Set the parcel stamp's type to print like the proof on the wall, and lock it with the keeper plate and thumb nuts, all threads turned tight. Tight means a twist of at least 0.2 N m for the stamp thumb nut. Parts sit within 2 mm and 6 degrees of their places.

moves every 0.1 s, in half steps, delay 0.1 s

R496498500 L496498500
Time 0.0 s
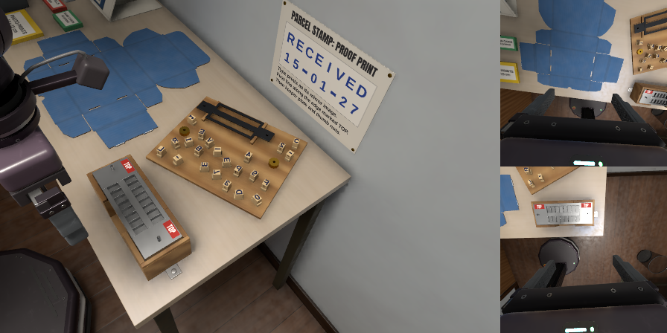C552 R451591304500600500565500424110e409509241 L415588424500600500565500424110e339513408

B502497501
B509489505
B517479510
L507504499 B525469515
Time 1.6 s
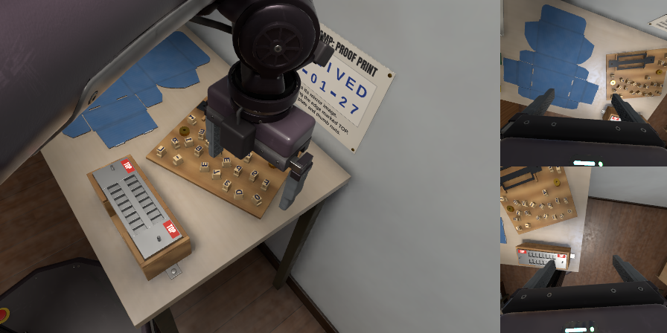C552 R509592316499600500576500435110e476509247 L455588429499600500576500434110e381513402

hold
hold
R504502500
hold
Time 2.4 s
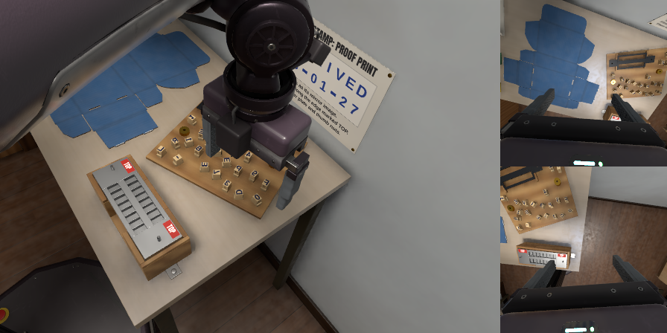C552 R508591316500600500576500435110e476509247 L454588429500600500576500434110e382513402

L479500523500494500500
L469500535500490500500
L464498537500488500500
L473498527500492500500
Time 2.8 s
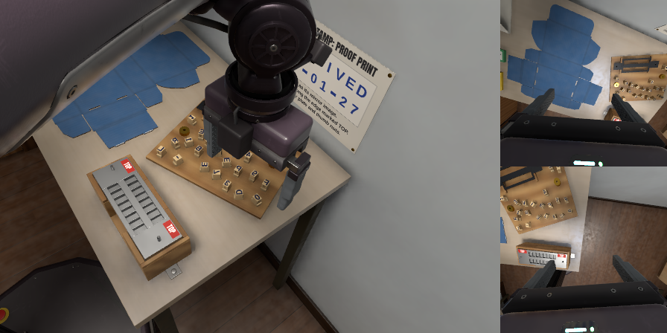C552 R508591316499600500576500435110e476509247 L450588435500600500579500439110e380513404

L485498513
L494500504500498500500
hold
hold
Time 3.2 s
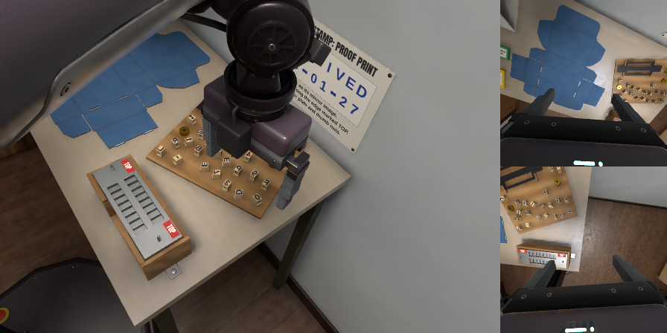C552 R508591316500600500576500435110e476509247 L447588438500600500581500442110e378514405

hold
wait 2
L495498498
L493498497
hold
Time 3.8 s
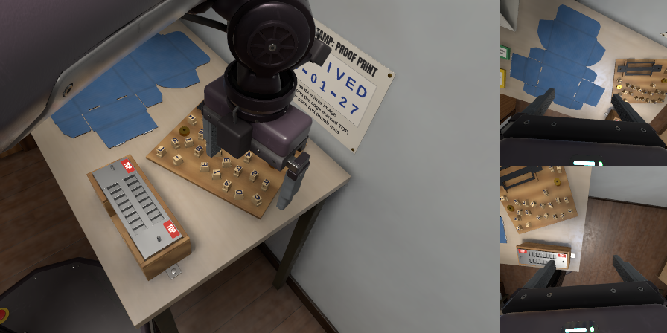C552 R508591316500600500576500435110e476509247 L447588438499600500581500441110e378514405

hold
hold
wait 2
R498500495502502501500
R500502491505504502500
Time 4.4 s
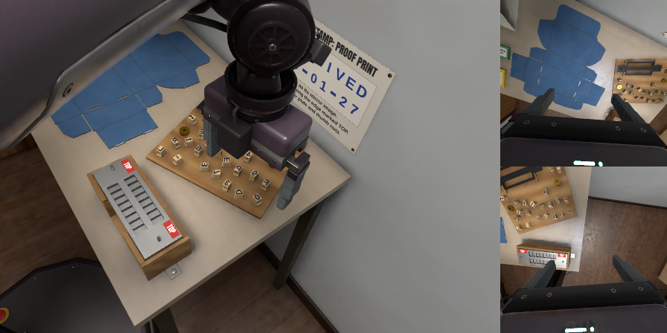C552 R508591316500600500576500435110e476509247 L447588437499600500581500441110e377514405

R500502491507506503500
R499504488507508503500
R499506488509508504500
R498508490513510506500
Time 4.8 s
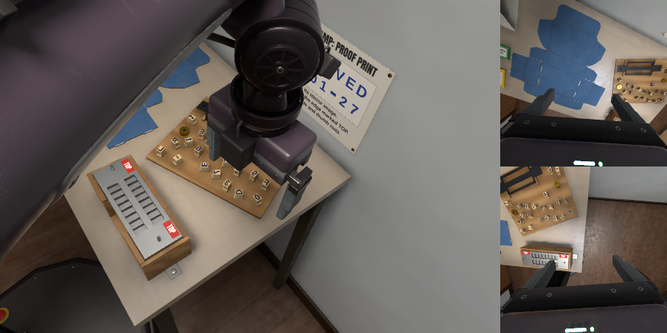C552 R509593314497600506572506431110e476512243 L447588437499600500581500441110e377514405

R495512491515510506500
R492516494514508508500
R487518499515508511500
R485520504517508512500
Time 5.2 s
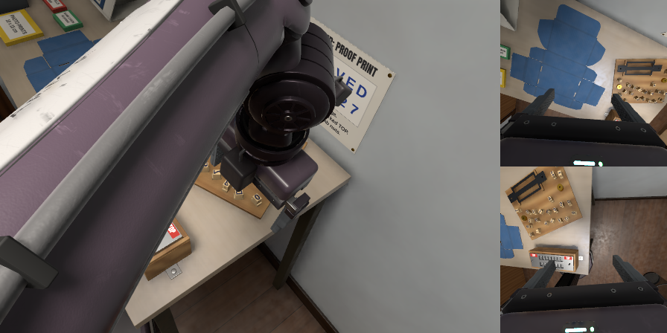C552 R508596312492598517566518427110e477521234 L447588437499600500581500441110e377514405

R480522511517506512500
R475524517519502513500e517560477
R468526528519500513500e526572481
R462524536518498514500e531574490
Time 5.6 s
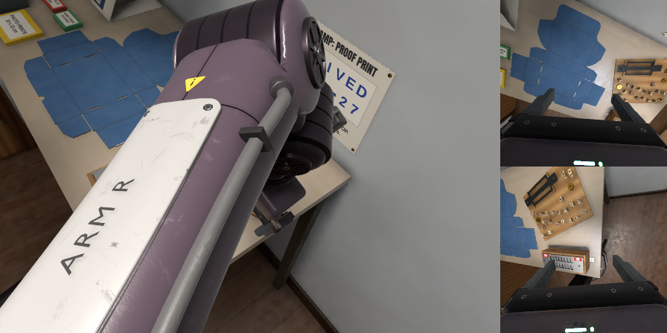C552 R504601315484594529562533428110e479533227 L447588437500600500581500441110e377514405

R455522543518494514500e531572498
R447520551518490514500e535572511
R442516557516486514500e541568520
R437512560514482513500e546564529
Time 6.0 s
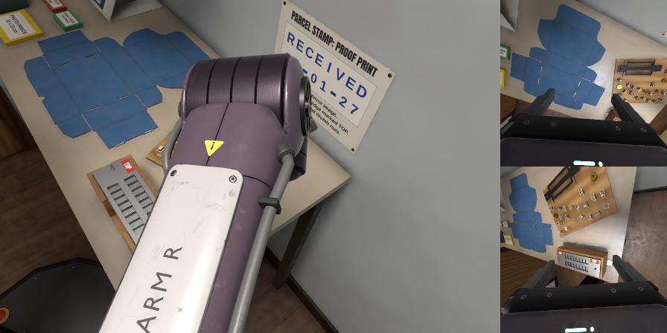C552 R494606326471586541560550438110e485548226 L447588437499600500581500441110e377514405

R430508559513480510500e546560540
R426504559510478507500
R423500556507474503500
R422500549506472501500e544528563
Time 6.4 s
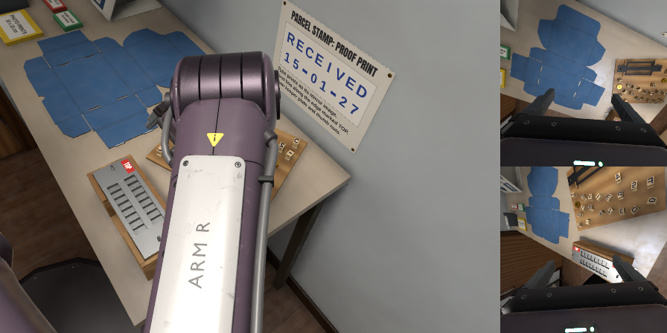C552 R481608338459581543564559451110e495560234 L447588437499600500581500441110e377514405

R422500542505472498500e541510566 Le505500502
R424500534501472494500e538500573
R428504525498472490500e534488576
R436506516497472488500e529478574
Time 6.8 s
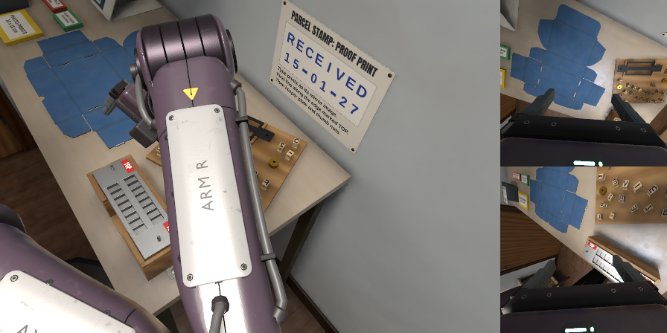C552 R464609347452580535574559467110e504564249 L447588438499600500581500441110e377514406

R446508509496474485500e523470571
R454514501495476481500e516462568
R465516495494478478500e509454565
R476516490493480477500e503446558
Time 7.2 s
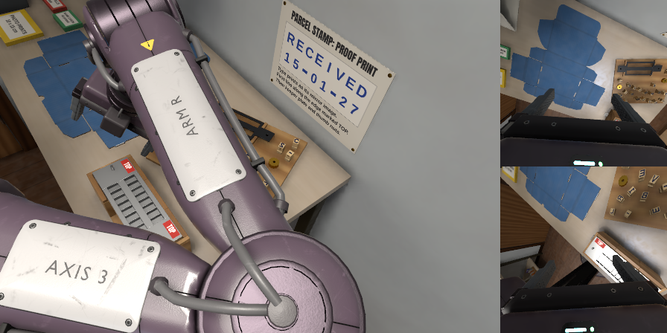C552 R452612350457588522587546483110e509557264 L447588438499600500581500441110e377514405

R487518485491482476500e501448553
R496518485491486476500e493446551
R503516484491488476500e490444543
R510516482491490476500e488448538
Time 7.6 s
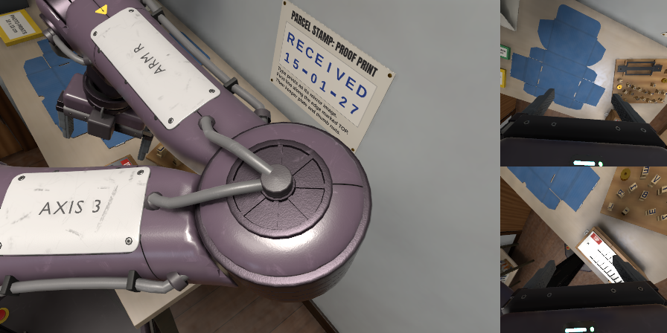C552 R450616347472595511595529492110e509545275 L447588438499600500581500441110e377514405

R514514482493492477500e484450532
R518510484494492478500e482454525
R520506485494494480500e484460521
R520506485495496482500e485466520
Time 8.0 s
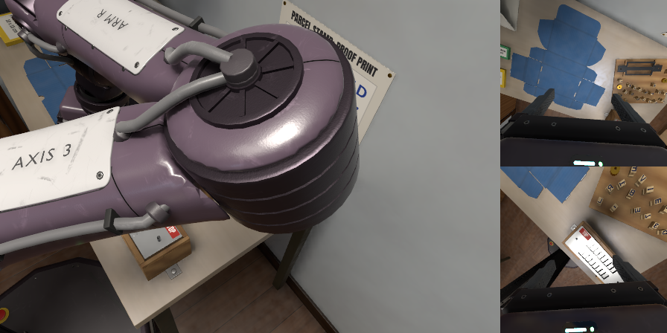C552 R454619343488599504599512497110e506534282 L447588438499600500581500441110e377514405

R518504488496498485500e484468517
R515502491496498489500e488476512
R510500491497500492500e490484509
R507500494499500493500e495490507
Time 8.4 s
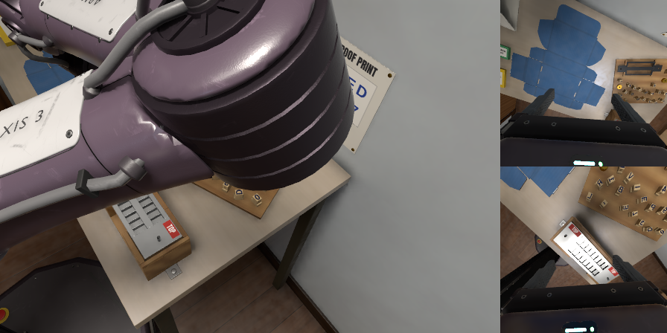C552 R458620341498600500600502499110e502527285 L447588438500600500581500441110e377514406

Re498496505
hold
R498498499
hold
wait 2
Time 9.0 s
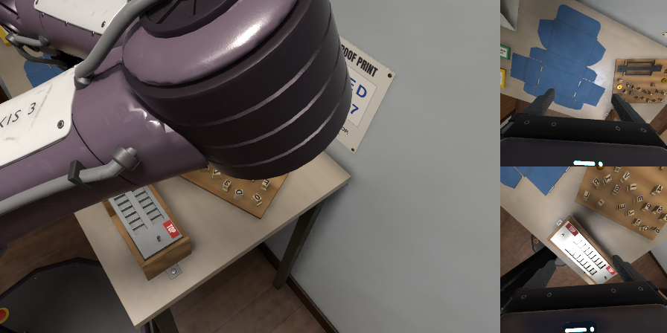C552 R459620341500600500600500499110e501526285 L447588438500600500581500441110e377514406

hold
R496498498
hold
R496498498
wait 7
R514498508500496500500
R532498523500492500500
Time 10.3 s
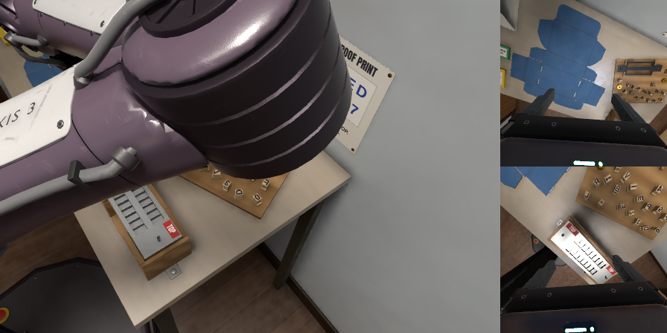C552 R459620341500600500600500499110e501526285 L447588438500600500581500441110e377514406

R555500539500486500500
R574500555500480500500e501502513
R590500564500476500500e497498523
R595498568500476500500e495498531
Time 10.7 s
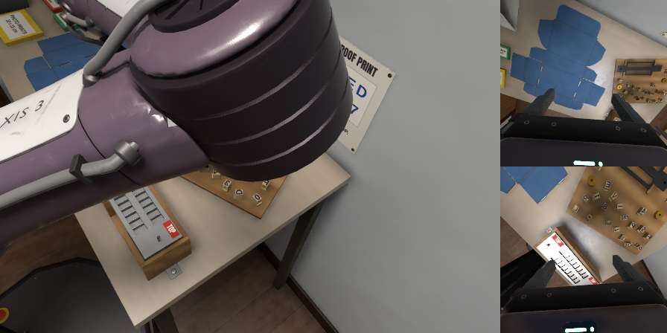C552 R473620351499600500599501512110e502527286 L447588438500600500581500441110e377514406

R580498557501478498500
R559498544501484498500
R534498526501490498500
R517500512
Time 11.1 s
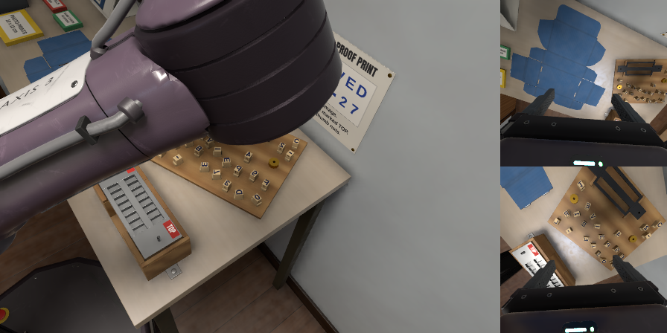C552 R489620362499600499597501526110e501527292 L447588438500600500581500441110e377514405

hold
hold
hold
R516506507500506500460
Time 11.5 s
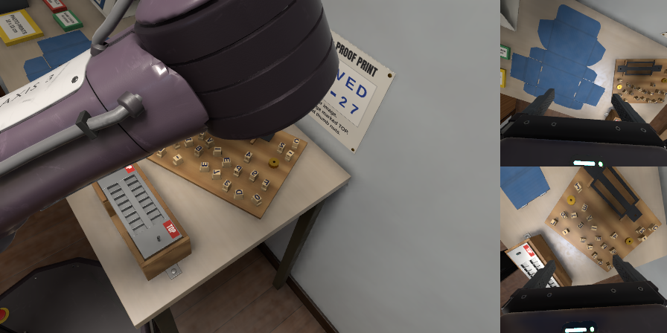C552 R490620363500600500596500527110e501527293 L447588438500600500581500441110e377514405

R537518516500514500460
R564536528501524498460
R589548537501534498500e505532544
R605556544500540500460e507550553
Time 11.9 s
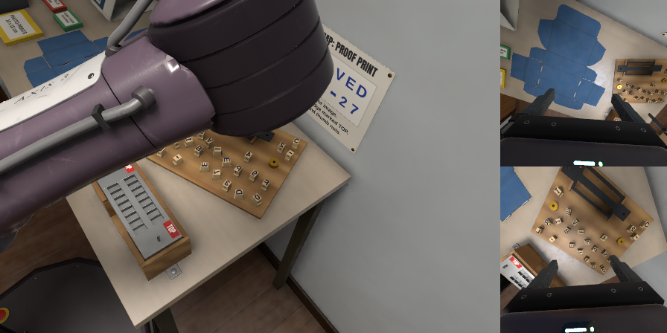C552 R501626368500600500599500513094e502530297 L446588438500600500581500441110e377514405

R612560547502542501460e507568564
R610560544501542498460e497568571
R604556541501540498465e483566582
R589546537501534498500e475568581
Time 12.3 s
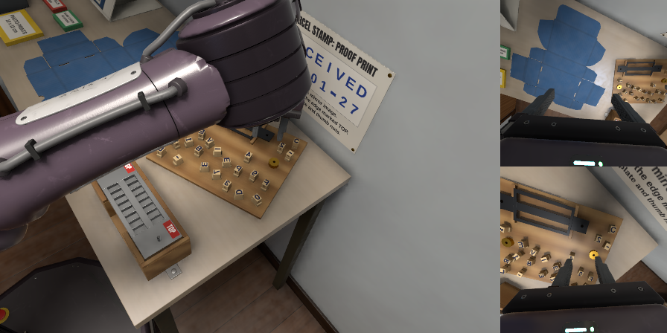C552 R526639378499600499598501482036e503542309 L447588438499600500581500441110e377514406

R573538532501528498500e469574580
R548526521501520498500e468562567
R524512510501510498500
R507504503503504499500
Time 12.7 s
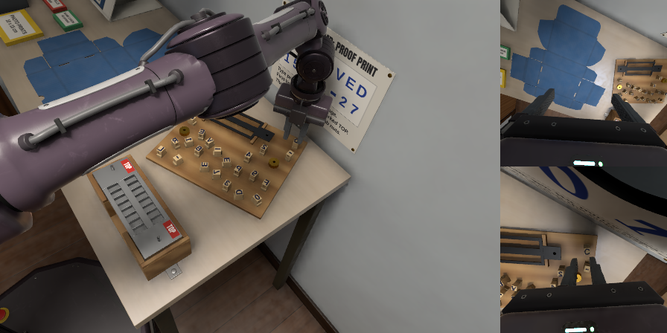C552 R540647384499600499593500464023e497556325 L447588438500600500581500441110e377514405

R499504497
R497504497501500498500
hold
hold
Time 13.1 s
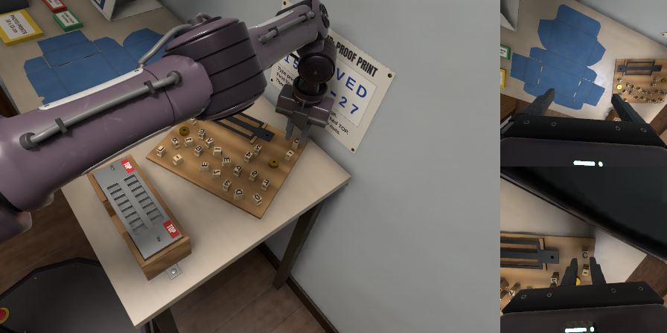C552 R541648385500600500593500463023e496558326 L447588437500600500581500441110e377514406

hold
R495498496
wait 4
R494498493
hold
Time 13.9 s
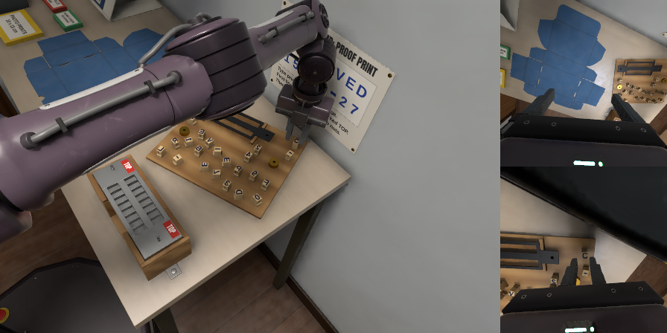C552 R541648385500600500593500463023e496558326 L447588438500600500581500441110e377514405

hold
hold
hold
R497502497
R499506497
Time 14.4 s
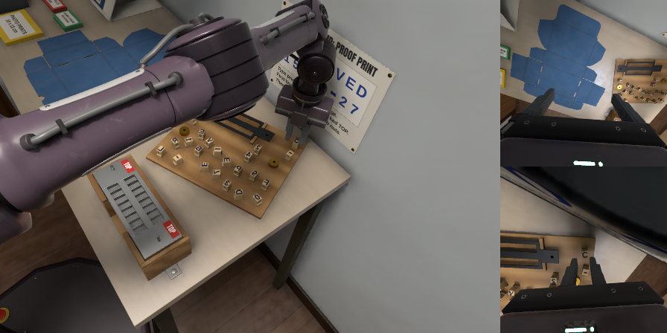C552 R541648385500600500593500463023e496557326 L447588438500600500581500441110e377514406

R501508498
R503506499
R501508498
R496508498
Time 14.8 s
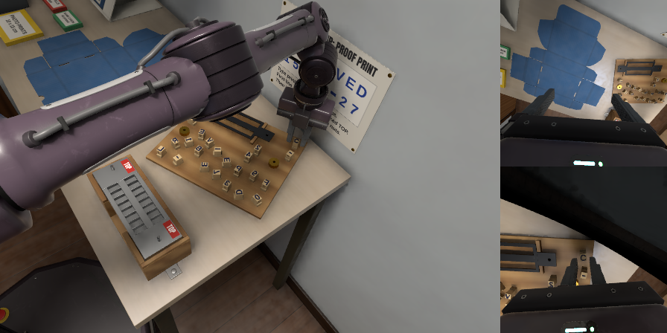C552 R542650385500600500593500463023e495559327 L447588438500600500581500441110e377514406

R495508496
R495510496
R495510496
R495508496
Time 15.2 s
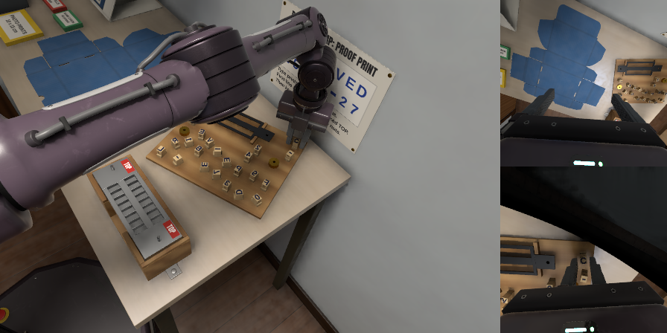C552 R542653385500600500593500463023e495561328 L447588438500600500581500441110e377514405

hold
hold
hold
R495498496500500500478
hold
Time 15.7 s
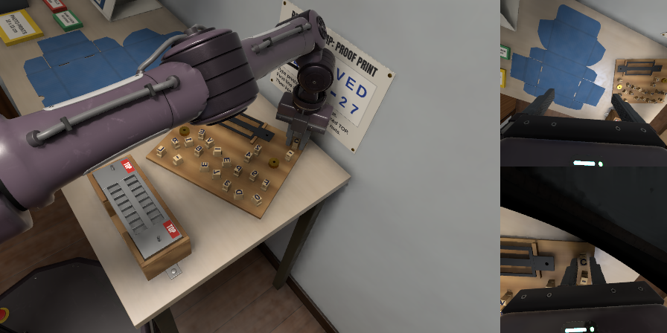C552 R542654385500600500593500463023e494562329 L447588438500600500581500441110e377514406

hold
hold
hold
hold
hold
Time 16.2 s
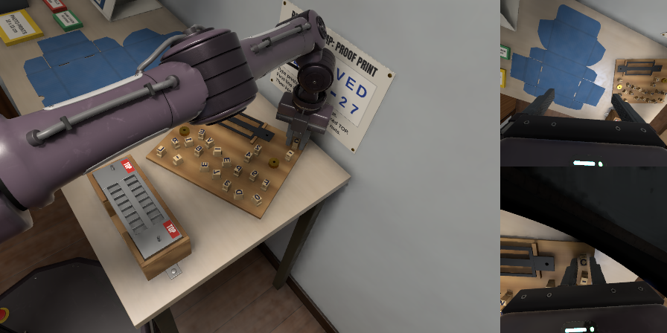C552 R542654385500600500593500463023e494563329 L447588438500600500581500441110e377514405

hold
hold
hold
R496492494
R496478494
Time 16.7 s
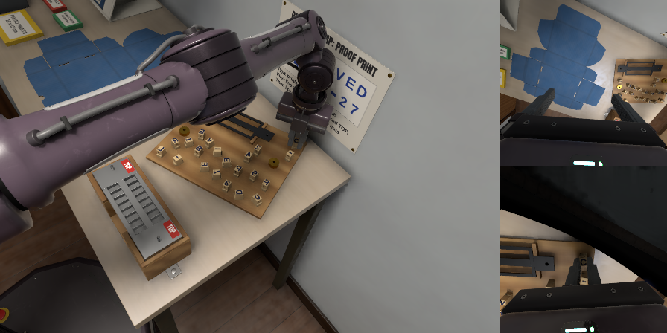C552 R542654385500600500593500463012e494563329 L447588438500600500581500441110e377514405

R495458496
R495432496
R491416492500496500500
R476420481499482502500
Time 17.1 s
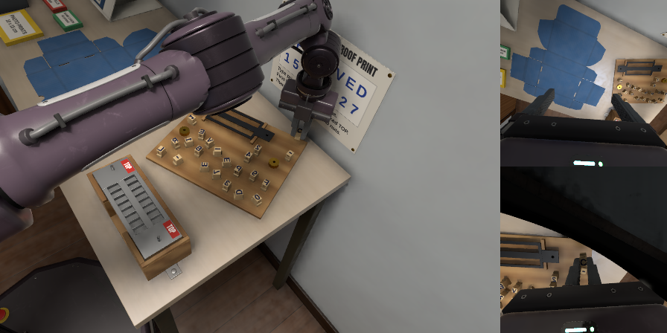C552 R542642386500600500593500464012e495557327 L447588438499600500581500441110e377514405

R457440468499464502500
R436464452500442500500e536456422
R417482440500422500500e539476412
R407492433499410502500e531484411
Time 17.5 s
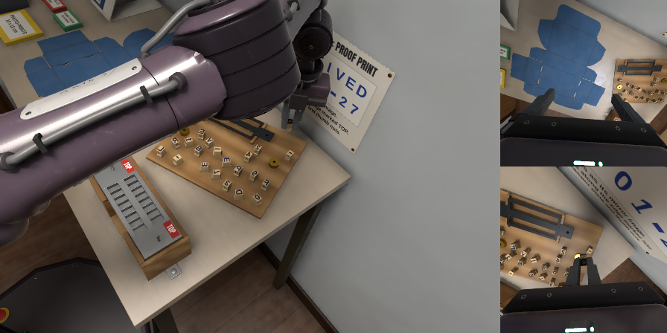C552 R534632380500600500599500490012e501544313 L447588438500600500581500441110e377514406

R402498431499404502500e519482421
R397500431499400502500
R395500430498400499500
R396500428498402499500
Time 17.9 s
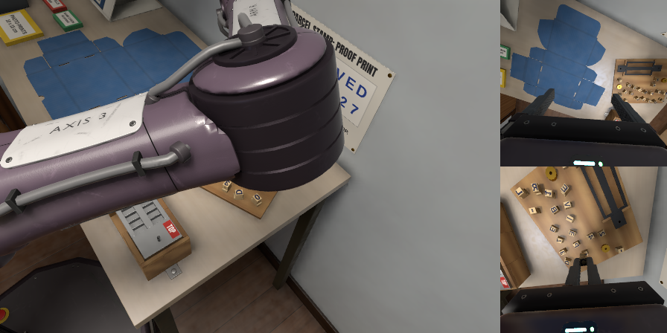C552 R511631363500600500576500565012e507540293 L447588437499600500581500441110e377513406

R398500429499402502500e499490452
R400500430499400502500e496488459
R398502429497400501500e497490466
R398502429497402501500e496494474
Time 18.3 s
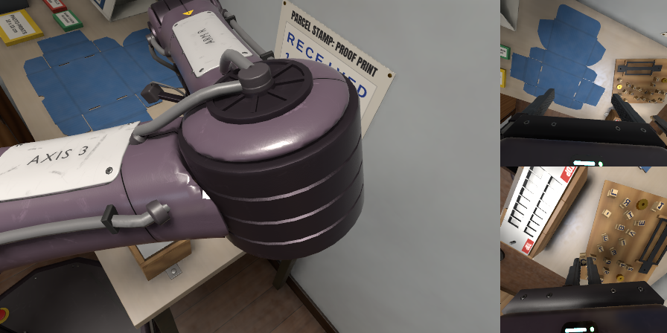C552 R489631347501600501510499599012e507537280 L447588437499600500581500441110e377514406

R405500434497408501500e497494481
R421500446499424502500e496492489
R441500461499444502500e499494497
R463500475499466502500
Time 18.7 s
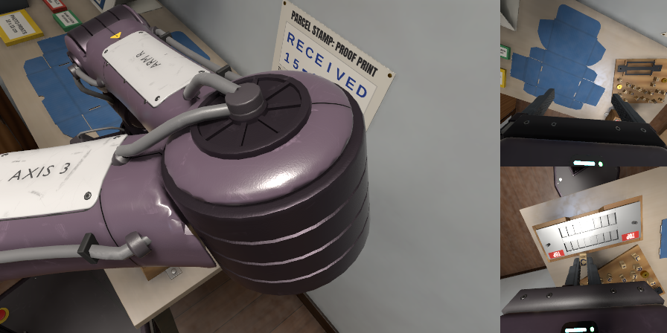C552 R472631335500600501454500589012e506536275 L447588437499600500581500441110e377514405

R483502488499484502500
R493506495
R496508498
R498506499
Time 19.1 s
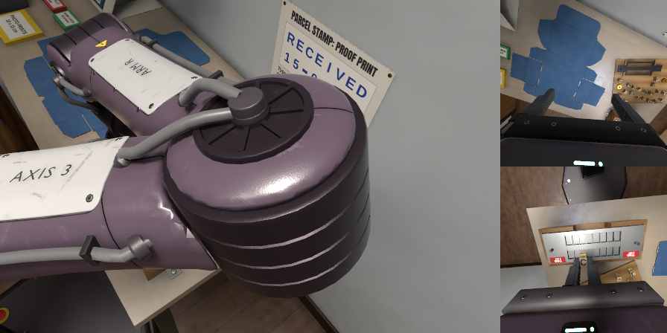C552 R467632332499600500440500580012e506536275 L447588438499600500581500441110e377514406

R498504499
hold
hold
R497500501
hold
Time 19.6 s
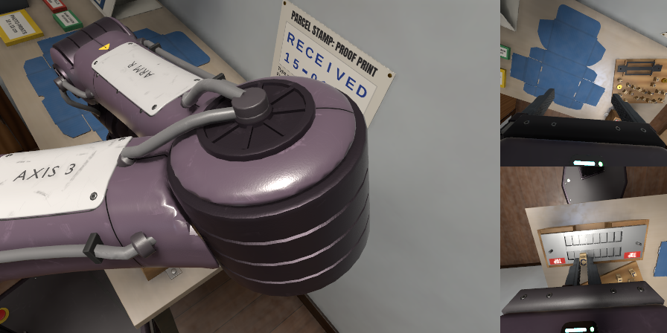C552 R467633332499600500440500580012e506537275 L447588438500600500581500441110e377514406

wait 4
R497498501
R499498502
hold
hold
